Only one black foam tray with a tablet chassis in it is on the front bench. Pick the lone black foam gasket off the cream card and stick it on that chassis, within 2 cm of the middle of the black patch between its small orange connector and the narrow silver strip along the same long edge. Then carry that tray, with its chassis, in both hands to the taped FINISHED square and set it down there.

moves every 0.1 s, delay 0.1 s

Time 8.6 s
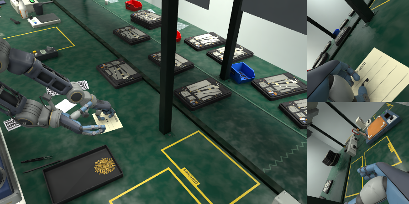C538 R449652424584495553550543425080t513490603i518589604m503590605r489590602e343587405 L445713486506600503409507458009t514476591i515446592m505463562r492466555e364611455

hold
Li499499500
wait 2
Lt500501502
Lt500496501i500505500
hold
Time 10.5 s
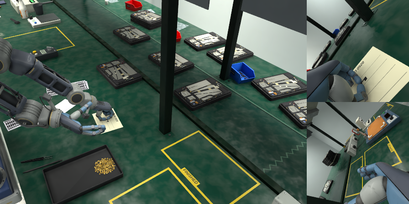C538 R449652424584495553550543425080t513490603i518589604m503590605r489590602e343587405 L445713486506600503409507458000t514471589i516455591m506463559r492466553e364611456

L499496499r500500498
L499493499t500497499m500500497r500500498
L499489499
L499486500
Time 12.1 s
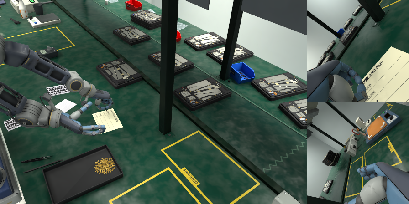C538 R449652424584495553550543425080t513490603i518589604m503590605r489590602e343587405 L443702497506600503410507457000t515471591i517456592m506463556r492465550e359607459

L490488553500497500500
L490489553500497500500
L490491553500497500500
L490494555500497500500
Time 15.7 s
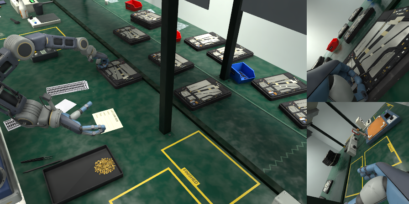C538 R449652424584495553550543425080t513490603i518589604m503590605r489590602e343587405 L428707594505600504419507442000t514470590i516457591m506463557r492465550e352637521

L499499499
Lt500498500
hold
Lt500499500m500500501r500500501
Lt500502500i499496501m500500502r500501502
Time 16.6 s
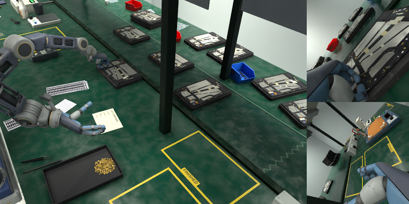C538 R449652424584495553550543425080t513490603i518589604m503590605r489590602e343587405 L428707594505600504418507442003t514472590i515450592m506463559r492466555e352637521

Lt500503501i500498500m500500502
hold
L499498499m500500502
L499496499t500502500
L501494501502500497500t500501500
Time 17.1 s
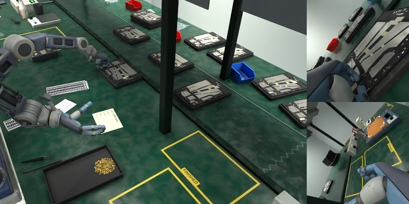C538 R449652424584495553550543425080t513490603i518589604m503590605r489590602e343587405 L428706594505600504418507442008t514475591i515447592m506464562r492466555e352636521

L503493503506500492500t500499500
L503495504508500489500
L503497503508500489500
L501499502506500492500
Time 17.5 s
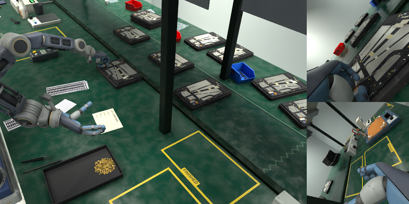C538 R449652424584495553550543425080t513490603i518589604m503590605r489590602e343587405 L430705595517598512420521444007t515475591i515447592m506464562r492466555e348634523

L500502500503500496500
L500506499
L499508499
L498509499
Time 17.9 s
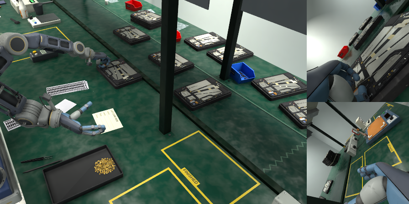C538 R449652424584495553550543425080t513490603i518589604m503590605r489590602e343587405 L430706596522596516421527445006t514474590i515447592m506464562r492466555e344635525

L498511499
L498510499
hold
L499503499
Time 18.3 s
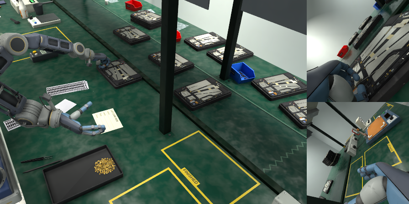C538 R449652424584495553550543425080t513490603i518589604m503590605r489590602e343587405 L430707596522596516421527444004t514472590i515447592m506464562r492466555e344635526

L499494499t501503501
L500483499t501504501
L500471500t500502501
L500470500
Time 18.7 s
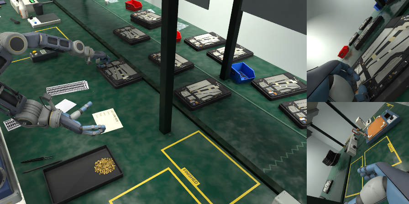C538 R449652424584495553550543425080t513490603i518589604m503590605r489590602e343587405 L430702596522596516421527444007t515475591i515447592m506464562r492466555e344634525

L500477500t500499500
L500486499
L500494499
hold
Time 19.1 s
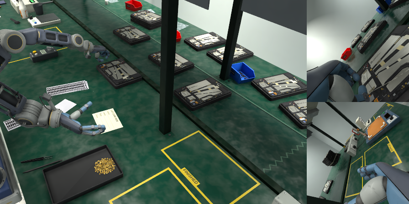C538 R449652424584495553550543425080t513490603i518589604m503590605r489590602e343587405 L430694596522596516421527444007t515474591i515447592m506464562r492466555e344629522

hold
hold
L501509497
L502520494
L501524495
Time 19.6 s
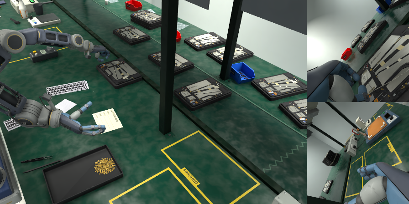C538 R449652424584495553550543425080t513490603i518589604m503590605r489590602e343587405 L431697595522596516421527444007t515474591i515447592m506464562r492466555e344631523

L500519498
L499513499
L499509499
L499507499
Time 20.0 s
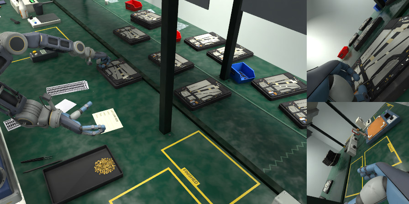C538 R449652424584495553550543425080t513490603i518589604m503590605r489590602e343587405 L431705594522596516421527444007t515474591i515447592m506464562r492466555e344633524

L499506499
L498508499t499501500
L498508499t499502501
hold
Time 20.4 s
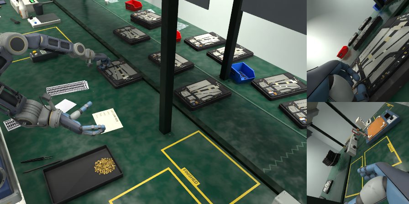C538 R449652424584495553550543425080t513490603i518589604m503590605r489590602e343587405 L431707594522596516421527444004t515472589i515447592m506464562r492466555e344634525

L499504499
L499496500t500505503
L499487500
L500476500t500505502
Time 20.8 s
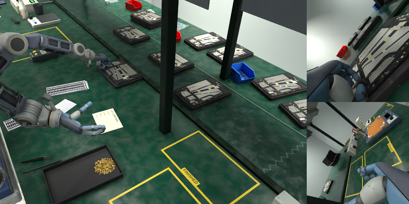C538 R449652424584495553550543425080t513490603i518589604m503590605r489590602e343587405 L431707594521596516421527444005t514472590i515447592m506464562r492466555e344634525

L501469500t500501500
L500473500t500499499
L500482499t500498499
L500490499
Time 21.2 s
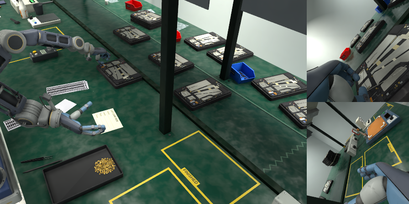C538 R449652424584495553550543425080t513490603i518589604m503590605r489590602e343587405 L431696594522596516421527445008t514476591i515447592m506464562r492466555e344630522

hold
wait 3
L499499500
L499500500
hold
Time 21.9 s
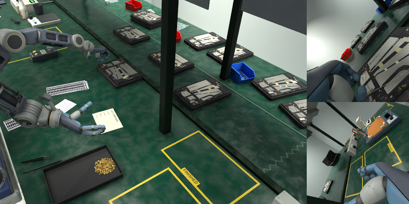C538 R449652424584495553550543425080t513490603i518589604m503590605r489590602e343587405 L431694594522596516421527445007t514475591i515447592m506464562r492466555e344629521

L499499500
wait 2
Lt500507506i502505501m499504501r500503502
Lt500511509i502505502m499500505r500500506
Lt500512508i502496503m499497508r499498508
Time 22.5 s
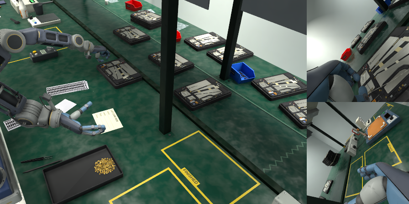C538 R449652424584495553550543425080t513490603i518589604m503590605r489590602e343587405 L431694595522596516421527444010t514480596i516450593m505466564r492468558e344629521

Lt500513506i501496503m499497508r499498508
Lt499511504i501488504m500496508r499497508
Lt499509503i501488503m500495508r499496508
Lt499507503i501488503m500495508r500496508
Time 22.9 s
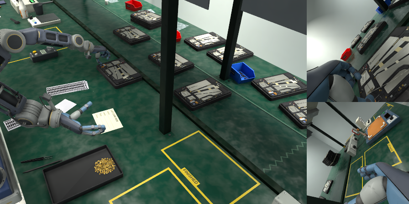C538 R449652424584495553550543425080t513490603i518589604m503590605r489590602e343587405 L431694594522596516421527444028t514493602i517442597m505462573r491465567e344629521

Lt500505502i501487502m500494508r500495508
Lt500504502i501487501m499493507r500494507
Lt499505501i500487500m500492507r500494507
Li500487499m500492507r500493507
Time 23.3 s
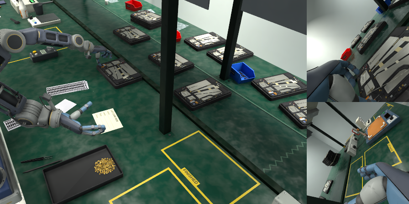C538 R449652424584495553550543425080t513490603i518589604m503590605r489590602e343587405 L431694594522596516421527444047t513499604i519426599m504454583r490459576e344629521

Li501487498m500491506r500492507
Rt500505501i501507497m500509499r500495500 Li501489498m500490506r500492506
Rt500508501m500515495 Li501492499m500490505r500491506
Ri502506497m500515495r500495500 Li500495500m500489505r500490505
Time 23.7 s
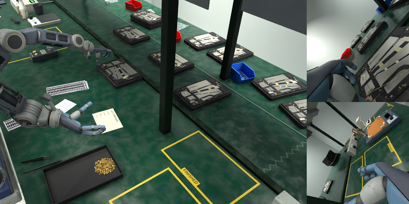C538 R449652424584495553550543425080t513492604i518592603m503594605r490587602e343587405 L431694594522596516421527445063t512503605i519411597m504443591r490450585e344629521

Ri501506497m500514494 Li500496500m500489504r500491504
Ri501506497 Li500496500m500488503r500493504
Rm500507497r500499500 Li500495500m500488502r500495503
Ri501506497m500506498 Li500495499m500487501r500496503
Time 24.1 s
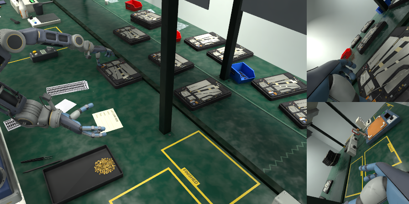C538 R449652424584495553550543425080t513498604i519597601m503610599r490584602e343587405 L431694594522596516421527444073t512502605i520405597m504429596r490439590e344629521

Ri501506496m500505498 Li500495499m500487501r500497503
Ri500506496m500504498 Li500495498m500489500r500497503
Ri500505496 Li500495498m500492501r500497503
Ri500506496 Li500495498m500494501r500497503
